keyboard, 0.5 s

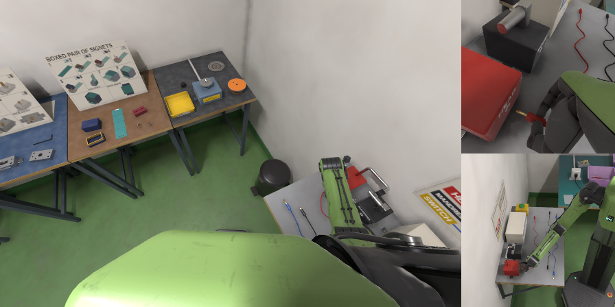R 455 792 246, 14 94 31, 41 23 -88, 1, tips 19 34 106, 19 56 108, 6 45 63, -10 43 56. Base. Camera 823, 0 87 49, 100 0 0

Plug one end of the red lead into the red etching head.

> d15 r1 w6 l1 x1
